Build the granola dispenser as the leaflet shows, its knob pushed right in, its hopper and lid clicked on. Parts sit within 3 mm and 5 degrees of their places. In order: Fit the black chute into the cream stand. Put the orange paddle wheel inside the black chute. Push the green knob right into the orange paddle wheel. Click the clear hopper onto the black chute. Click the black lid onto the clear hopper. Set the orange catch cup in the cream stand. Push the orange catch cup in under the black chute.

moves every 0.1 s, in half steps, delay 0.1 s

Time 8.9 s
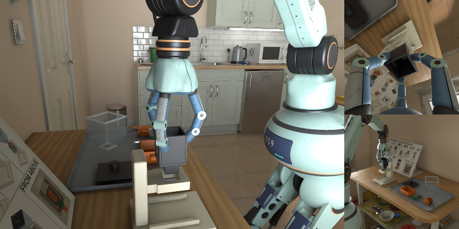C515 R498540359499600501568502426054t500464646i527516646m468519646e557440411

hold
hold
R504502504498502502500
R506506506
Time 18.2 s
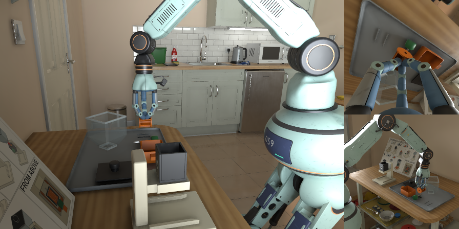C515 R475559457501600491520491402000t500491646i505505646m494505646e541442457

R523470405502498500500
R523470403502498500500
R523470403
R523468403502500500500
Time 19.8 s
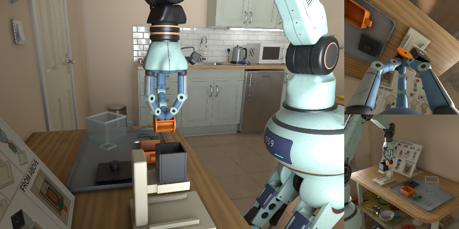C515 R495533374500600499522499402000t500491646i505505646m494505646e559433422

R517498423
R512502445
R506504472
R503502492
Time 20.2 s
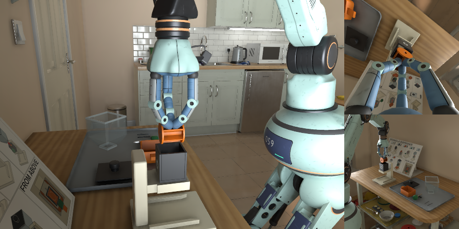C515 R499533359500600499522499403000t500492647i505505646m494505646e559437414

R500500500
hold
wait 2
R500504502
R498506504500502502500
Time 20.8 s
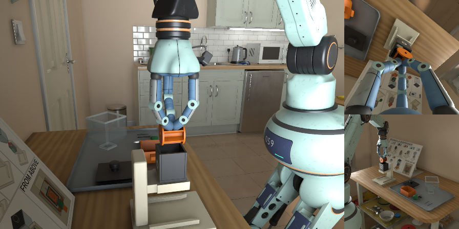C515 R499533359500600498522498403000t500492647i505505646m494505646e559437414

R498510504
R500512500
R500516500t500514492m514491490
R500516500
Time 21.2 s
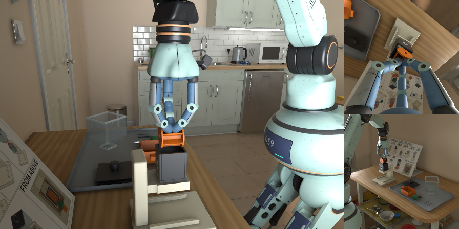C515 R498535359500600498521498402000t500492647i505505646m494505646e558438413

R500510500
hold
hold
hold
R500512500504500500500i488490491
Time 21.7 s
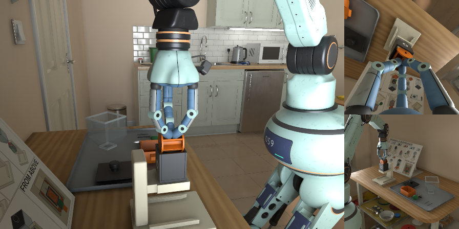C515 R498537359500600498521498402000t500492646i505505646m494505646e558438413

R500524498
R500530498504500500500
R500530500
R500524500
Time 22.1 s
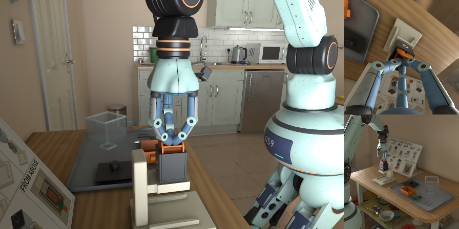C515 R498541359500600501521501402000t500492646i505505646m494505645e557440411

R500516500
R500510500
R500506500
hold
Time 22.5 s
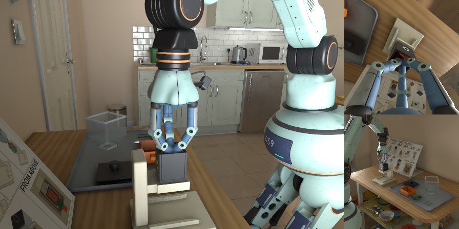C515 R498545359499600501521501402000t500492646i505505646m494505645e556442410

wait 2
Rt500507496i494495496m508495495
Rt500499500i499500500m501500500
Rt500498500i502501500m498501500
Rt500496500i503502500m496502500
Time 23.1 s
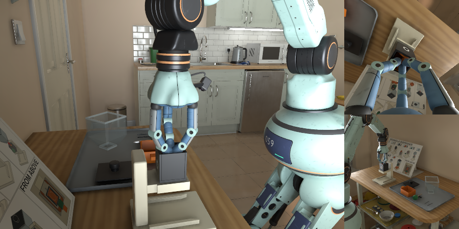C515 R498545359499600501521501402003t500490647i506506647m493506646e556442410

Rt500494500i506503500m495502500
Ri506502500
Rt500497500m496501501
R500502500t500498500i506501501m495501501
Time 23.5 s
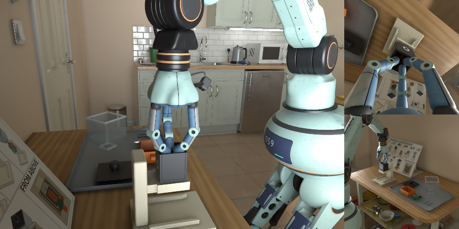C515 R498545359499600501521501402011t500485647i510507646m490508645e556442410

R500502500i506501501
R500498500t500498500i507501502m494501502
Ri507501502m494501502
R500500500i507501502m494501502
R500500500i507501502
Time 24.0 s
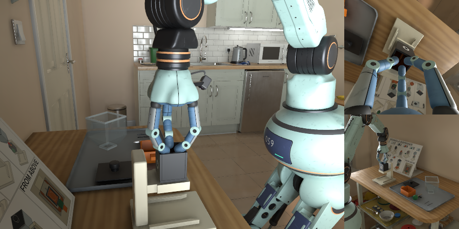C515 R498545359499600501521501402014t500484646i512508645m488508646e556441410

Ri504501501m497500501
Rt500505498i496497498m505497498
Rt500510496i489494495m511493494
Rt500512494i485492492m515491491
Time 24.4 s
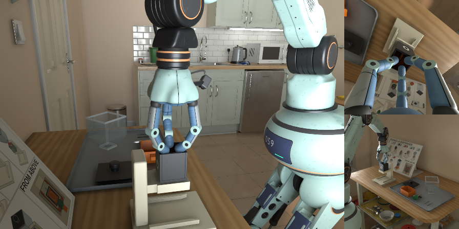C515 R498545359499600501521501402014t500484646i513507645m487507646e556441410

R500488500t500505497i491495495m508495495
R500464500t500492501i506504501m494504501
R499450518t500480504i518511504m482511504
R497450548t500477503i522513504m478514504
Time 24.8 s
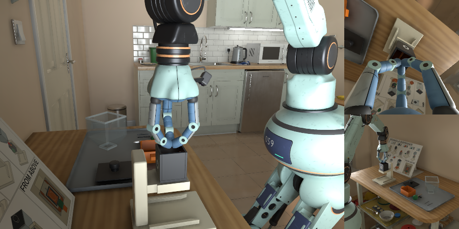C515 R498541359499600501521501402001t500489643i507503642m493503642e557440411

R492462578t500484502i517510503
R489482593500504500500
R489500599502514500500
R489514599500526500500
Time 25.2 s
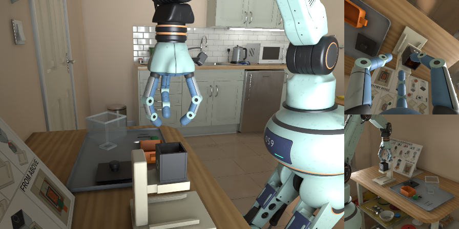C515 R497533374499600501520501402048t500467646i528516646m472516646e560433421

R489524599500538500500
R489532597500548500500
R489540595500556502500
R489540593500556502500
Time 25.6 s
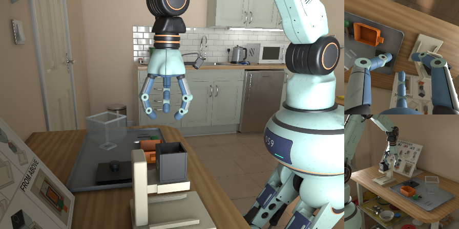C515 R494538395499600500493500400050t500467646i529516646m471517646e560429430

R489540595498556500500
R489540595498556500500
R489540593500554502500
R489540593500556502500
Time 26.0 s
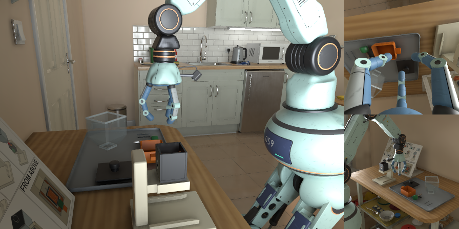C515 R492548419499600499448498415050t500467646i529516646m471517646e556430439

R490538591500556502500
R489540595500556500500
R489540595498554500500
R490538589498552502500
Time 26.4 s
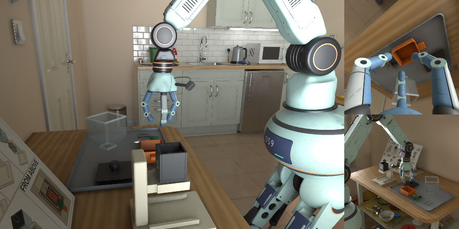C515 R489557439498600499417498444050t500467646i529516646m471517646e551433446

R492534582500548502500
R494526562500536500500
R495516538500524500500
R497508516
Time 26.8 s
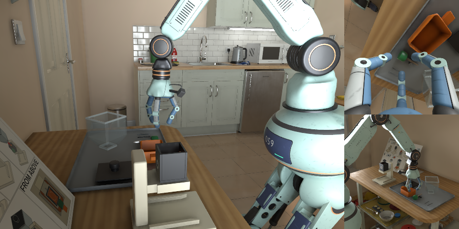C515 R488563454497600498404497471050t500467646i529516646m471517646e548435452

R500502504
hold
hold
hold
R489500489496498500500t500498500i502501500m498501500
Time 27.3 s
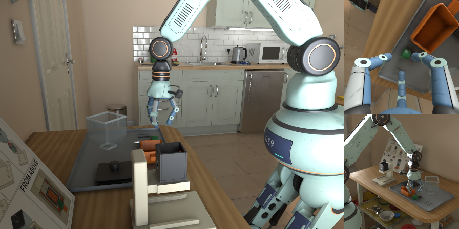C515 R487564456497600499403497475050t500467646i529516646m471517646e547436453

R475500478492494497500
R464500471488492497500
R458500467486490497500
R462502469486492497500
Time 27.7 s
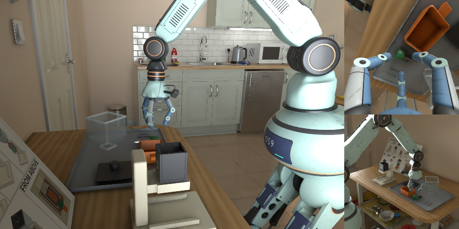C515 R482564451499600492404497471054t500465646i530517647m470518646e543440452

R472502476490494497500
R485500487494496500500
hold
hold
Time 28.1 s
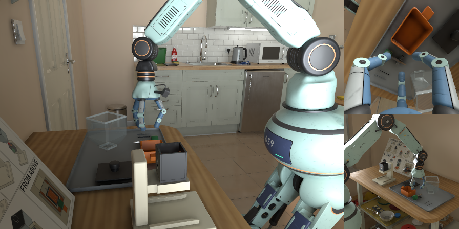C515 R477564447501599486406496467055t500465646i530517647m469518646e540443452

hold
hold
R511500511504504500500t500502499i497498499m503498499
R525498522508506501500t500507499i491495498m508495498
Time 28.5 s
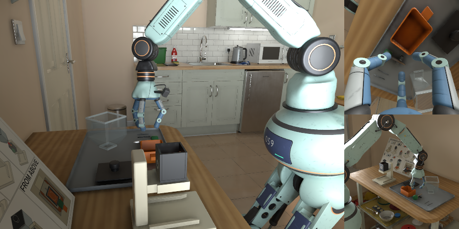C515 R478564448500599487405496468054t500465646i530517646m470518646e541442452

R532498528512508503500t500502500i497498500m503498500
R538500533516510505500t500507499i492495498m508495498
R534500530514508503500t500497501i504502501m497502501
R525498522510506501500
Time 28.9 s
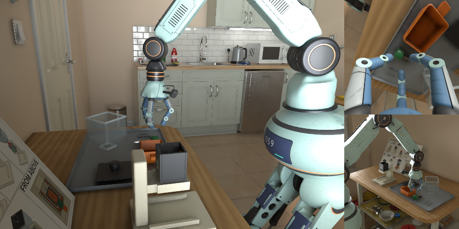C515 R484564454497600496404496473040t500471646i523513645m476514645e545438453

R513500513
hold
hold
hold
hold
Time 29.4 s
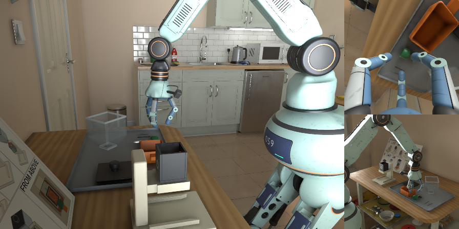C515 R486564456497600499403497475050t500467647i529516646m472517646e546436453

R500514500
R500528500502498502500
R500534500
R500534500500498502500
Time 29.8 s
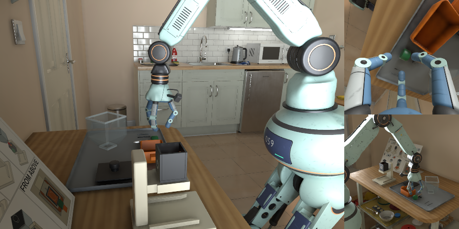C515 R486568456497600500403497474050t500467647i529516646m472517646e545438453

R500534500
R500536502
R498534500
R500528500
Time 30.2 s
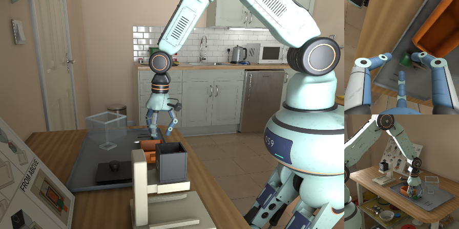C515 R486576456496600499404496474050t500467647i529516646m472517646e541442453

R500520500
R500514500
R500508500
hold
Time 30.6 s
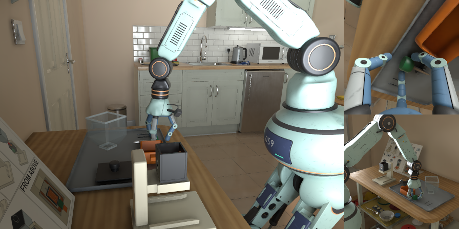C515 R486580456496600499404496474050t500467647i529516646m472517646e538445453

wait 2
Rt500505500i496498500m503498500
hold
Rt500505500i496498500m503498500
Rt500505500i496498500m503498500
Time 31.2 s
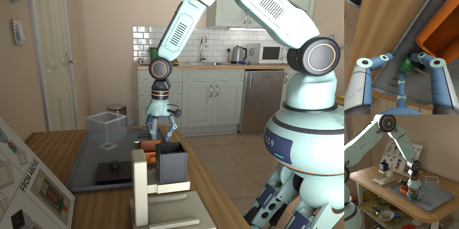C515 R486580456496600499404496474045t500470647i526515646m473515646e538445453

Rt500505500i496498500m503498500
Rt500505500i496498500m503498500
Rt500505500i500501500m499501500
Rt500505500i501501500
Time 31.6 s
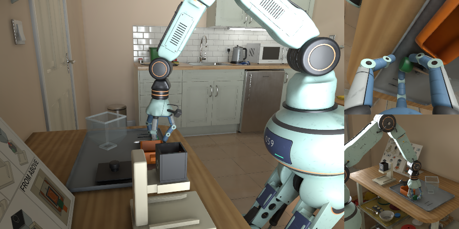C515 R486580456496600499404496474037t500476647i524513647m475514646e538445453

Rt500505500
Rt500505500
Rt500505500
Rt500505500
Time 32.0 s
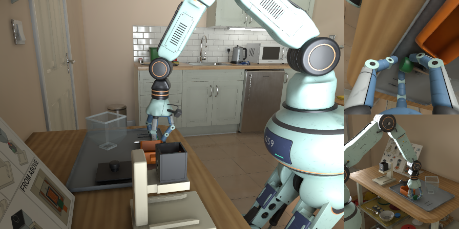C515 R486580456496600499404496474035t500483647i525514647m474515646e538445453

Rt500505500
Rt500505500
Rt500505500
Rt500505500
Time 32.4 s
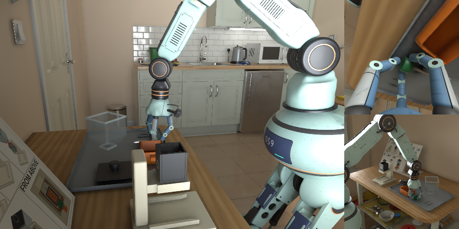C515 R486580456496600499404496474030t500489647i525514647m474515646e538445453

Rt500505500
Rt500503498i495497498m504498499
Rt500507496i488493496m511494497
Rt500502500i498499500m501500500
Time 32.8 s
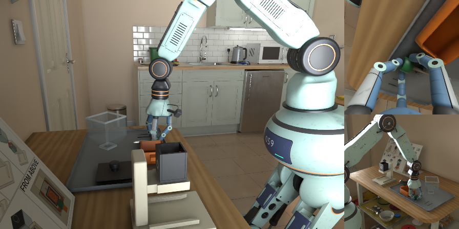C515 R486580456496600499404496474026t500494647i524514647m474515646e538445453

Rt500505498i494497498m506497498
Rt500511494i486493494m514492494
Rt500515490i480489489m520488490
hold
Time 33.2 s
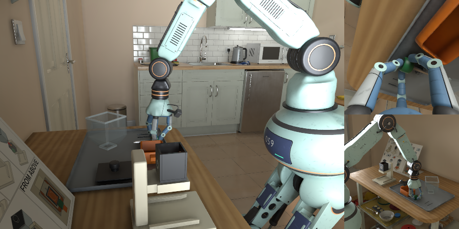C515 R486580456496600499404496474021t500497645i522512646m476513646e538445453

Rt500513492i481490490m519490491
Rt500512493i481490491
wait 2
R500476498
R505452492
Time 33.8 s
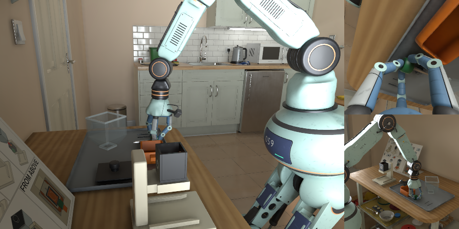C515 R486579456496600499404496474020t500497645i522512646m476513646e539444453

R520444471
R534448446500502500500
R545458427
R550470417500502498500
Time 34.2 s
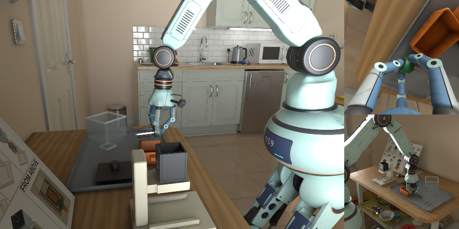C515 R492568448496600499403496475020t500497645i522512646m476513646e548435448

R552478415500502498500
R552478413500504500500
R552478413
R552478415498502500500
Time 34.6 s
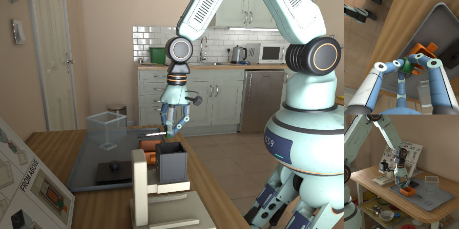C515 R501563432496600500403496476020t500497645i522512646m476513646e555430441

R552478415
R552478415498502500500
R552478413498504500500
R552478413
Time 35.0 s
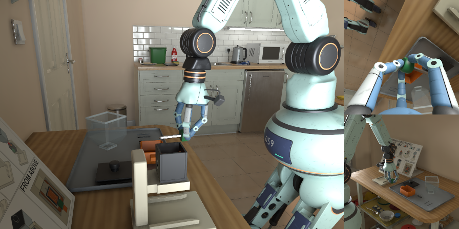C515 R514558411495600500403495478020t500497645i522512646m476513646e565425433

R552478413500502498500
R548478413t500511494i480491491m520490491
R543482407498502500500
R535490406
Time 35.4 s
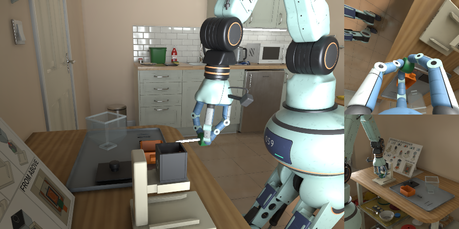C515 R524553394495600500402495480020t500497645i522512646m476513646e570423429

R523494403498502500500
R512500409
R508504422
R502504444
